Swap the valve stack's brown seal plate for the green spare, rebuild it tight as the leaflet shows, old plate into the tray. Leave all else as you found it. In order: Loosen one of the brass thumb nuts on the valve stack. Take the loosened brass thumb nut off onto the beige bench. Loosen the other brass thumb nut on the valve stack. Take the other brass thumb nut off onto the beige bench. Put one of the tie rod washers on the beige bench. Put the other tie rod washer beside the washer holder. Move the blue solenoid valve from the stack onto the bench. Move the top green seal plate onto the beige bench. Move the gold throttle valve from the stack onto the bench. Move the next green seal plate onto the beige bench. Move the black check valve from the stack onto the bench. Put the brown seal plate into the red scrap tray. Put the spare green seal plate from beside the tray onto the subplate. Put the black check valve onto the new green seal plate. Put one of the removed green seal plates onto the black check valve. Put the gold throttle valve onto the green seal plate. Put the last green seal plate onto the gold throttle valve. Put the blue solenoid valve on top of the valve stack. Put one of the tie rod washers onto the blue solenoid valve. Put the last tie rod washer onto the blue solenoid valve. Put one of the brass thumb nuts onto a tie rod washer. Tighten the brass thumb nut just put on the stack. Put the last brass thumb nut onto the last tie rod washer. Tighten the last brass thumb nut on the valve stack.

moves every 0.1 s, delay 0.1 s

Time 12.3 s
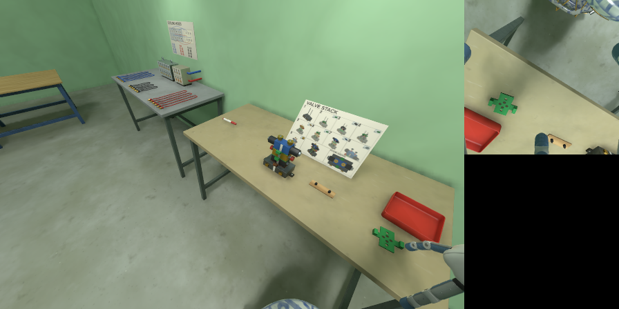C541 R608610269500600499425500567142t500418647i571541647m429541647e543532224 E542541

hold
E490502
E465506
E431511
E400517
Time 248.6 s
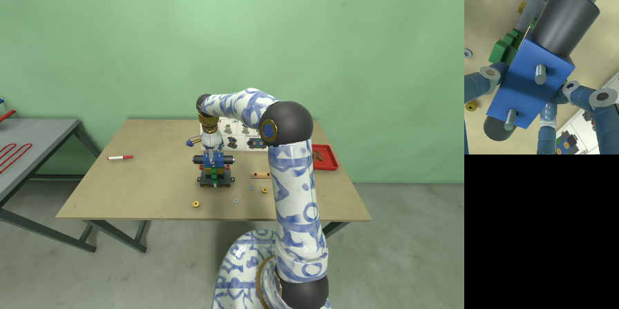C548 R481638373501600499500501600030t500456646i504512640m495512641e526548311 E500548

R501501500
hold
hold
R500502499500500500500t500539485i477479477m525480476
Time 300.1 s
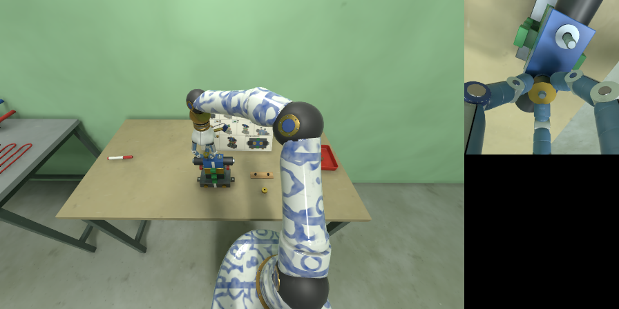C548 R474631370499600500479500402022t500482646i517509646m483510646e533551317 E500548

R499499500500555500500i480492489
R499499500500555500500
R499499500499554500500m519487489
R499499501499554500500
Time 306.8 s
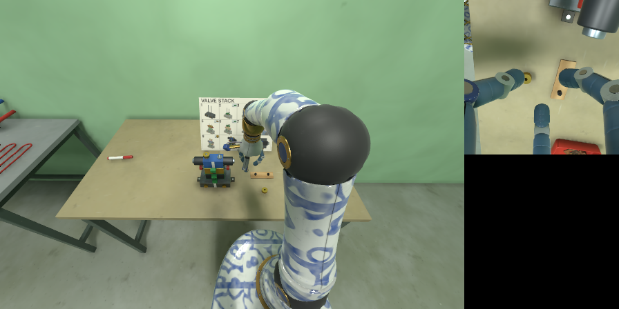C548 R520635357500600500525500597041t500472646i524514647m475515647e527534285 E500548

R527528493500446499500
R525529493500446499500
R523531494500447499500
R521533494500447500500
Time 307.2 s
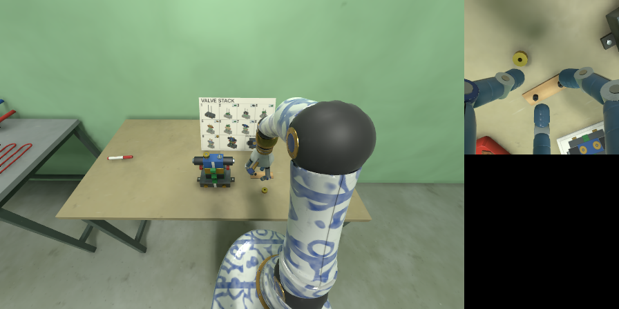C548 R532647354500600500448500585041t500472646i524514647m475515647e531535289 E500548

R518533495500448500500e507508519
R515532496501452499500
R510525497501463499500
R506516499500476500500
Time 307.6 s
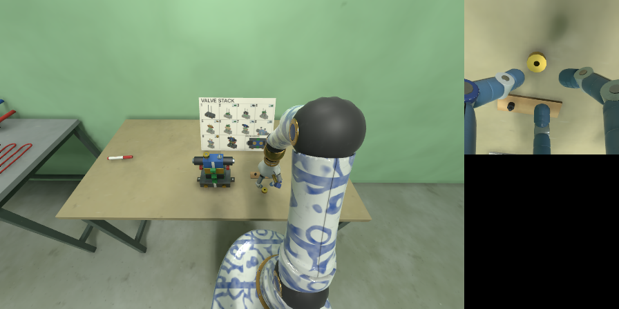C548 R539662351500600500403500525041t500472646i524514647m475515647e535538298 E500548

R502508499500488500500
hold
hold
hold
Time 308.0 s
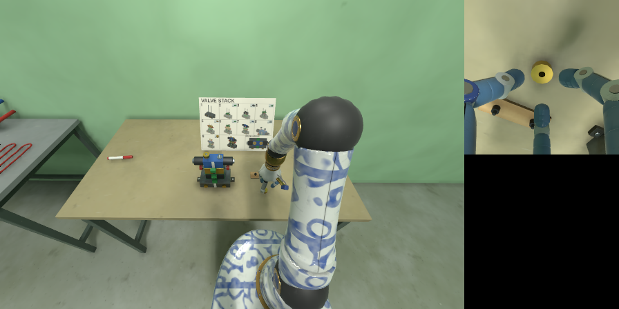C548 R541666351500600500400500503041t500472646i524514647m475515647e537540301 E500548

R500506501
R500513501
R500517501
R500518500
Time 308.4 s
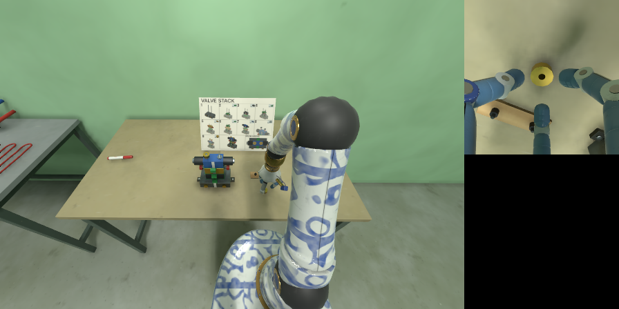C548 R541669351500600500400500503041t500472646i524514647m475515647e537541303 E500548

R500515500
R500511500
hold
R500501500
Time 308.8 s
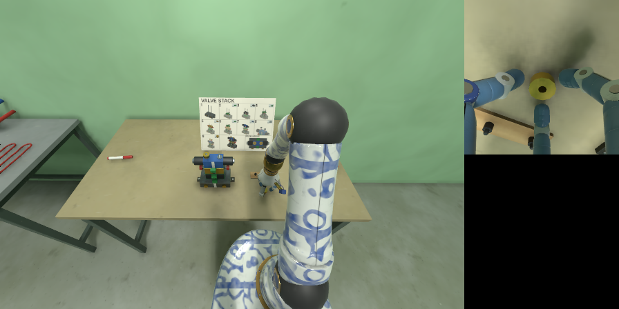C548 R541676351500600500400500503041t500472646i524514647m475515647e537544308 E500548

hold
Rt500504500i496497500m504497500
hold
Rt500504500i496497500m504497500
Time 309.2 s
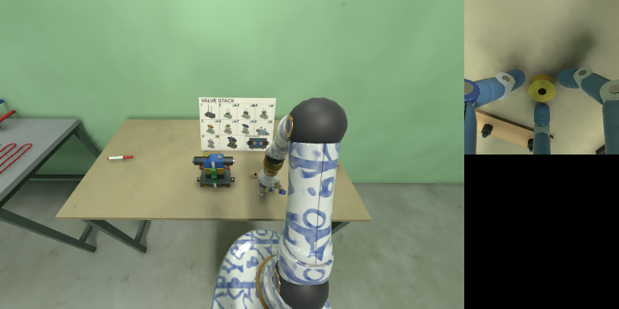C548 R541676351500600500400500503038t500473646i523513647m477514647e537544308 E500548

Rt500504500i495497500m505497500
Rt500504500i495498500m505498500
Rt500504500i495498500m505497500
Rt500504501i498499500m505497500
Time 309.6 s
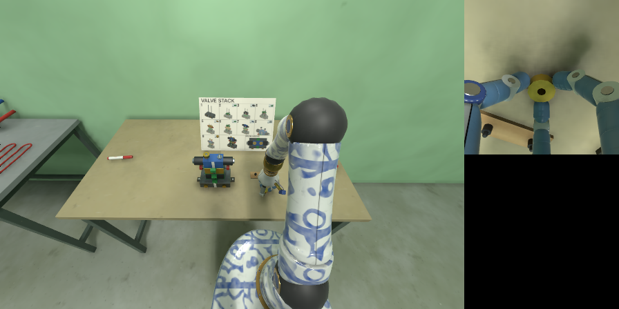C548 R541676351500600500400500503027t500478646i518511647m482511647e537544308 E500548

Rt500504500i500500499m500500499
Rt500504498i492495496m508496496
Rt500509495i485491492m514492492
Rt500509495i484491492m515491492
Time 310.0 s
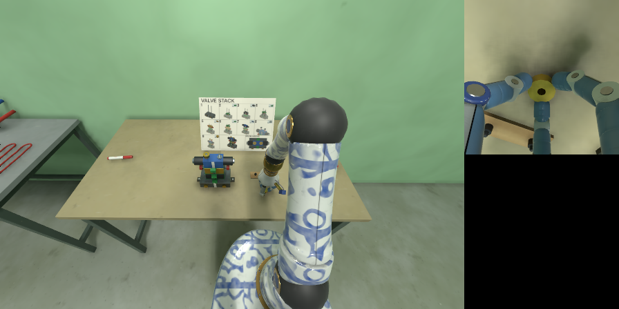C548 R541676351500600500400500503024t500480647i517510647m483510647e537544308 E500548

Rt500510495i485492493
hold
hold
R500495500t500511495i485492492m515492492
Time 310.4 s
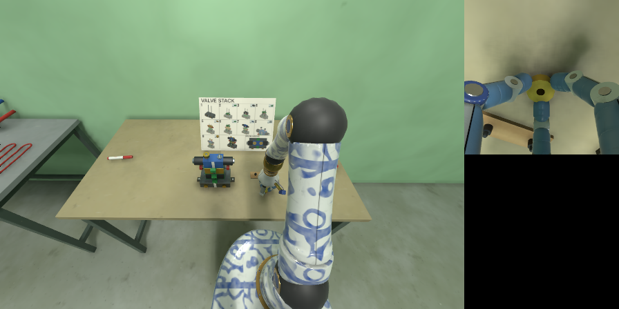C548 R541676351500600500400500503022t500480646i516509646m483509646e537544308 E500548

R500489500501498500500m515491492
R498481500500490500500i484491492m516491492
R494472501500479499500t500512495
R485462505500467499500t500513494i482490490m518490490
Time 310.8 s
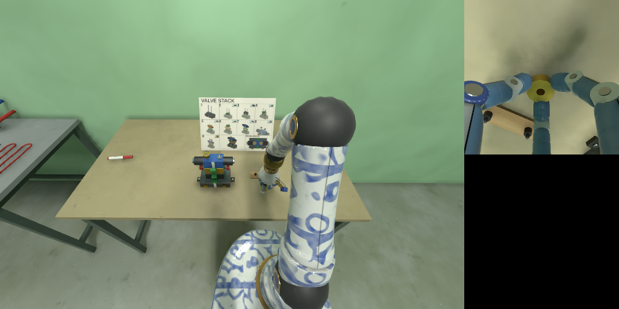C548 R540670351500600500400500493022t500480646i516509646m484509646e537542305 E500548

R477456507500458500500t500514493i481490489
R471456509499454500500
R468458511499454500500
R465460512500454500500
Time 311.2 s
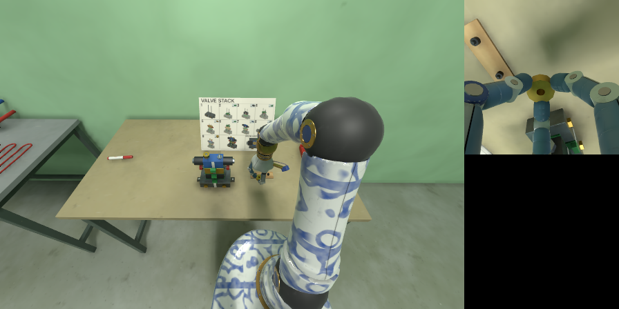C548 R530652355500600500423500436022t500481646i516510646m484510646e537536294 E500548

R463461511500453500500
R461463512500453500500
R461465513499454500500
R459467513499454500500
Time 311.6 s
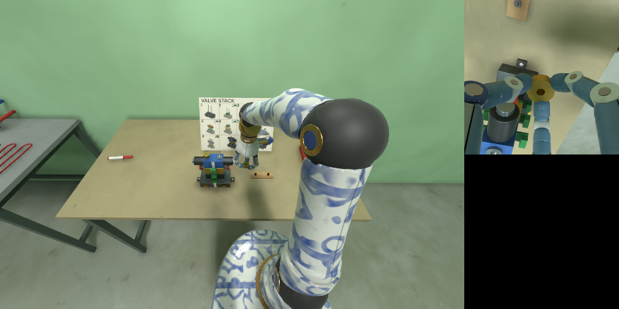C548 R514635360501600500483501402022t500481646i516510646m484510646e536535291 E500548

R459470513500455500500
R464478511500462501500e510509522
R471486509499470501500e525515531
R476488509500475501500e531522536
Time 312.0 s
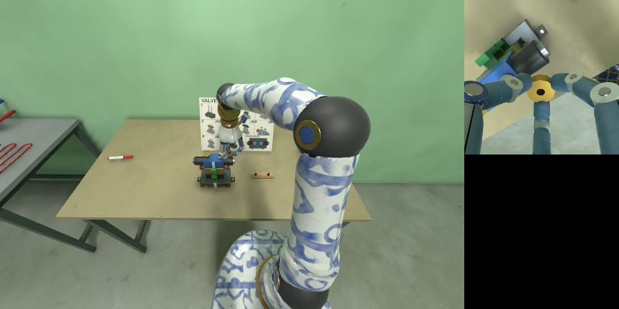C548 R498624365501600500543499410022t500481646i516510646m484510646e536538297 E500548

R478492508500478501500e527526537
R480497507500481501500e521528536
R487501505500487501500e513522526
R495502502e506511512
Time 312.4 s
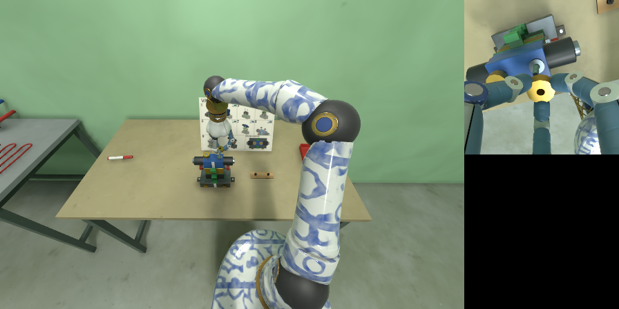C548 R488621369500600500569500427022t500481646i516510646m484510646e547548312 E500548

Ri482489490m518489490
hold
hold
R500503500
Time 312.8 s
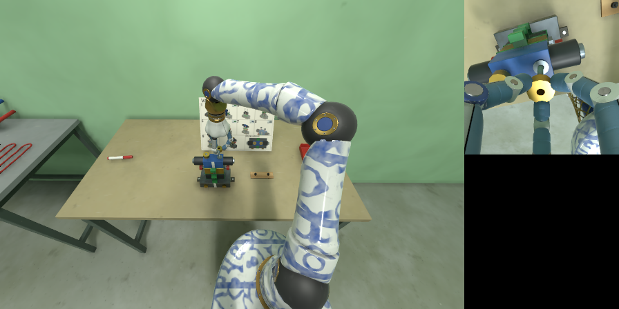C548 R488621369500600500570500429022t500481646i516509646m484510646e548551315 E500548

R499507500e503505505
R499509501e505507507
R500508501e505507507
R501507500
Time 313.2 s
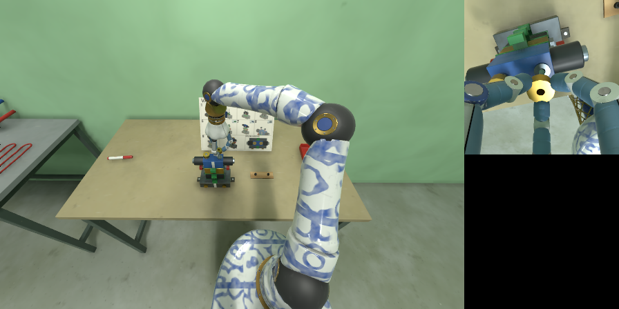C548 R487624369500600500570500429022t500481646i516509646m484510646e549553317 E500548

R500506500
R500504500
hold
R500500500
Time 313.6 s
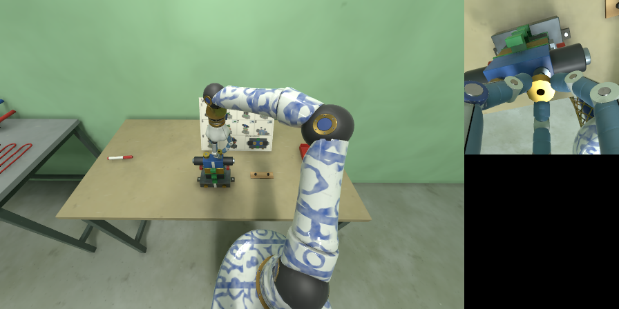C548 R488627369500600500570500429022t500481646i516509646m484510646e550554318 E500548

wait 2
R500502500
R500505500
R500508500
R500508500
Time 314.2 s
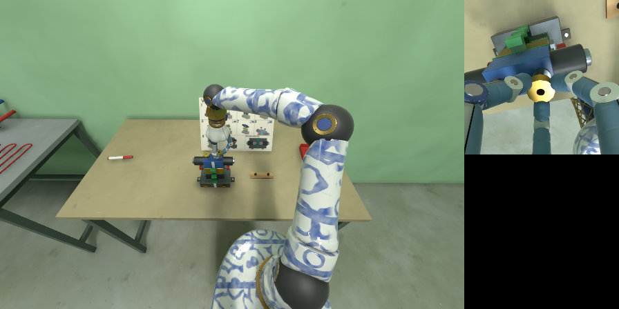C548 R487628369500600500570500429022t500481646i516509646m484510646e550554319 E500548

R500506500
hold
hold
R500501500500522500500
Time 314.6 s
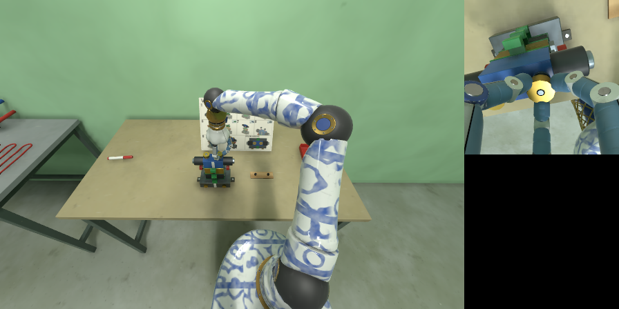C548 R487630369500600500570500429022t500481646i516509646m484510646e550555319 E500548

R500501500500544500500m518488490
R500501501500553500500
R500501501500553500500
R500501501500554500500
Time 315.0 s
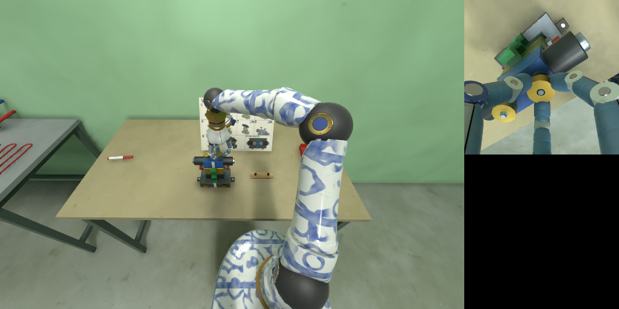C548 R487630369500600500526500404022t500481646i516509646m484510646e547551316 E500548

R500501501499554501500
R500501501499554501500
R501501501500554500500m516487490
R501501501500554499500e490495494
